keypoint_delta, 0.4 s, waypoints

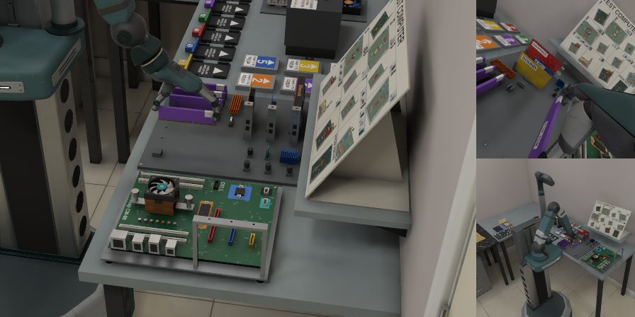R -95 944 1420, 1 100 3, 98 0 -18, 96, tips 15 -24 116, 21 121 115, 4 113 119. Base. Camera 1040, 1 60 80, 100 -2 0

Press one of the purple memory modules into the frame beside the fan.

R500500501500500499500500499t500509504i499482507m500501500 B599500502
